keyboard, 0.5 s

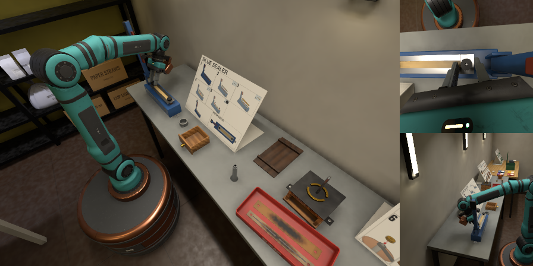R -334 611 999, -35 86 -36, -72 0 70, 36. Base. Camera 710, -7 74 67, 100 9 0

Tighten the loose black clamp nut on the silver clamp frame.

> a1 s2 e23 x36
